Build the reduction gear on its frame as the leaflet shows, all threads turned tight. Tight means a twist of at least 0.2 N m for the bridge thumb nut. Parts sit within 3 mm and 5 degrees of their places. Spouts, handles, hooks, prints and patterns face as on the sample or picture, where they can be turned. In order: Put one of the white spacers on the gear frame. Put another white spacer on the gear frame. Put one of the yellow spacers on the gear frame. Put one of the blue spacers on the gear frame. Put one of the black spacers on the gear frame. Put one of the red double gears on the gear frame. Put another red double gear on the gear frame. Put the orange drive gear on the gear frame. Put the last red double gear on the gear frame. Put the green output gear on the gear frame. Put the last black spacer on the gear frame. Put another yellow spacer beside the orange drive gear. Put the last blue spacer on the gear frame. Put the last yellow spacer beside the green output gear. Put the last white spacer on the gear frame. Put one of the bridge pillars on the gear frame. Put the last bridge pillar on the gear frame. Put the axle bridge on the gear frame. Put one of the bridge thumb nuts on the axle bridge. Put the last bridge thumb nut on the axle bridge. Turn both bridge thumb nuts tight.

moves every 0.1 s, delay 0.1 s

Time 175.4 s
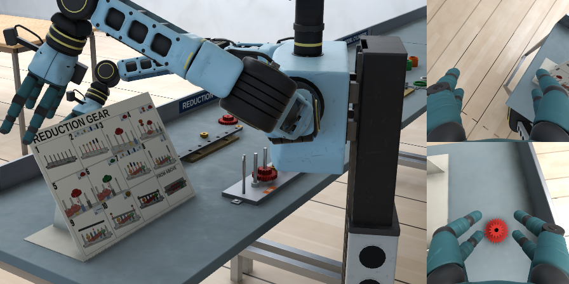C520 R403660682458578454427500568047t519468631i519532631m481532631r481468631e502602709 L426584512453588501503500600112t519566631i519434631m481434631r481566631e518569492

R502512499499503501500
hold
hold
hold
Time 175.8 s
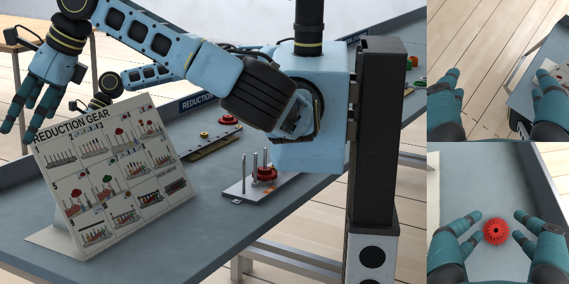C520 R403665682455577455429500571047t519468631i519532631m481532631r481468631e503606710 L426584512453588501503500600112t519566631i519434631m481434631r481566631e518569492

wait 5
R500506497500506501500
R499514494500511501500
R499520493499513500500
R499520494499511500500
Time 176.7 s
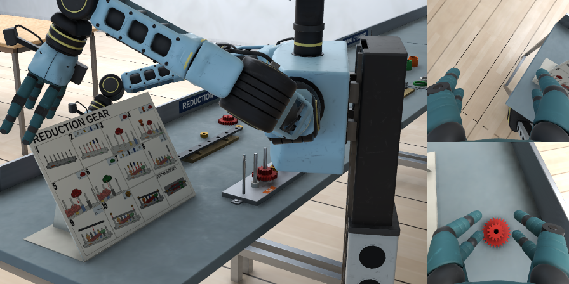C520 R403667681452577458434500575047t519468631i519532631m481532631r481468631e504606711 L426584512453588501503500600112t519566631i519434631m481434631r481566631e518569492

R500519496500507500500
R501517498
R501511500
hold
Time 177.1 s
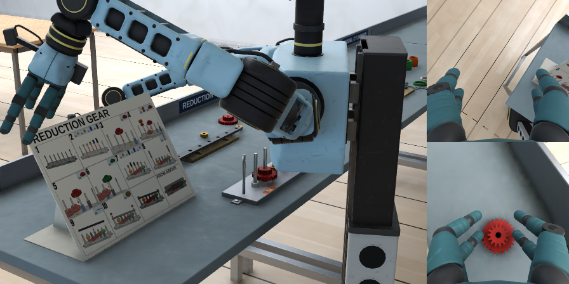C520 R402674679448577462442500581047t519468631i519532631m481532631r481468631e503608710 L426585512453588501503500600112t519566631i519434631m481434631r481566631e518569492

hold
R502500500
hold
Rt500506500i500494500m500494500r500506500
R501501501t500512500i500488500m500488500r500512500
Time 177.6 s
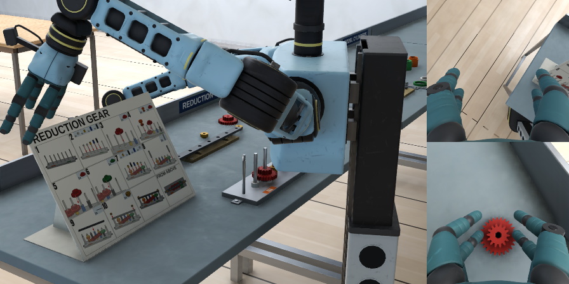C520 R402675679448577463442500581047t519468631i519532631m481532631r481468631e503609710 L426584512453588501503500600112t519566631i519434631m481434631r481566631e518569492

R501502501t500508500i500492500m500492500r500508500
Rt500504499i500493499m500493498r500507499
Rt500505498i500489497m500486496r500513497
Rt500511496i500481493m500478492r500522493
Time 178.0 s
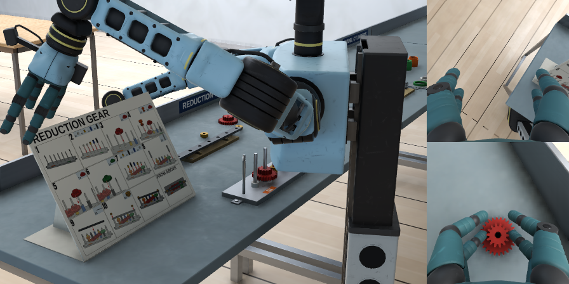C520 R402676679448577462442500581028t519478630i519522631m481526631r481474631e503610709 L426584512453588501503500600112t519566631i519434631m481434631r481566631e518569492

Ri500483493m500477492r500523492
Ri500489495r500522492
Rt500502499i500496498
Rt500499500i500501501m500480493r500520493
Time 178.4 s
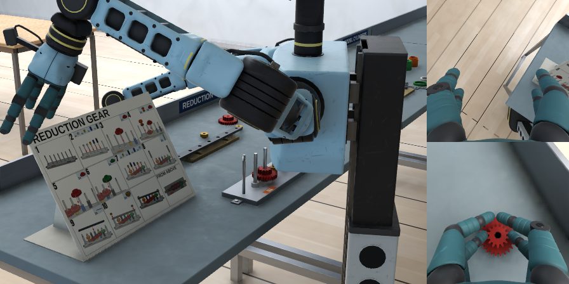C520 R402676679448577462442500581001t519488627i519505624m481523630r481476631e503610709 L426584512453588501503500600112t519566631i519434631m481434631r481566631e518569492

R501498500t500498501i500503502m500482494r500518494
R501491500i500504502m500483494r500517494e499492500
R501482500i500502501
R502477500m500482494r500518494
R502478500m500483494
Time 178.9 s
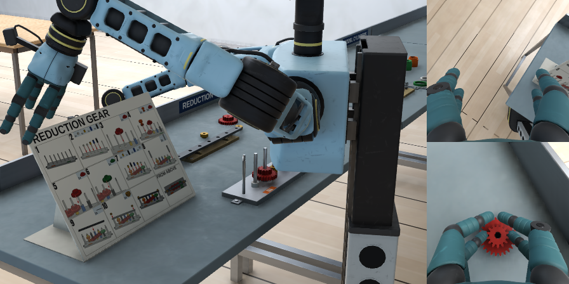C520 R402674679448577463442500581005t519487628i519508626m481523630r481476631e503607710 L426584512453588501503500600112t519566631i519434631m481434631r481566631e518569492

R502485501r500517494
R501492501i500501500
R501497500t500499500
Rm500483495r500517495
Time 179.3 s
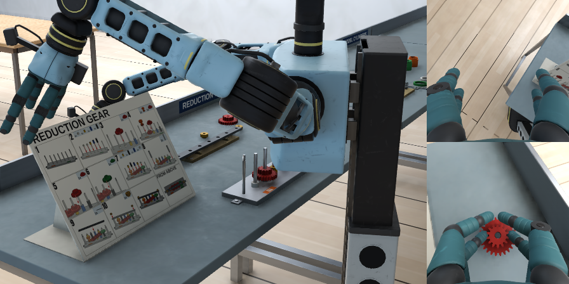C520 R402668679448577463442500581005t519486628i519508626m481523630r481476631e504604711 L426584512453588501503500600112t519566631i519434631m481434631r481566631e518569492

Rm500483494r500518494
Rt500502499i500498499m500481493r500520493
Ri500497499m500480493r500521493
Ri500497499 B498496500
B494488500
B490478500
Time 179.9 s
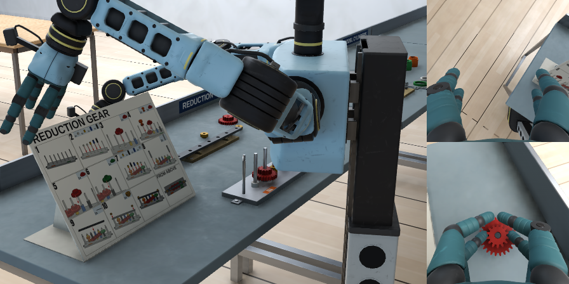C520 R402668680448577463442500581003t519487627i519507625m481523630r481476631e504604712 L426585512453588501503500600112t519566631i519434631m481434631r481566631e519569492

Rr500520493 B486470500
Ri500501500 B482462500
Rm500481493 L503498503 B478456500
B475450500
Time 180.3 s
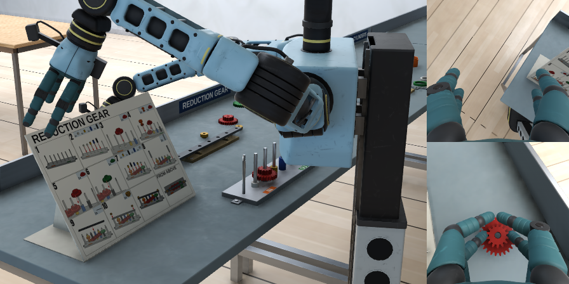C520 R410668691448577463442500581002t519488627i519506625m481523630r481476631e512604723 L433584523453588501503500600112t519566631i519434631m481434631r481566631e526569503

Rr500519493 B473445500
B472441500
Rr500520493 B471439500
B470437500
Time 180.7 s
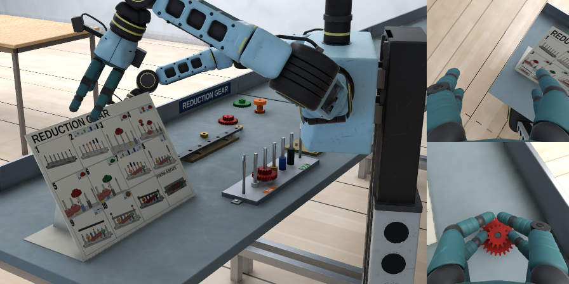C520 R424668711448577463442500581003t519488627i519507625m481523630r481476630e527604744 L448585544453588501503500600112t519566631i519434631m481434631r481566631e541569524

Ri500499500 B469437501
B470438501
B471441500
B473445500
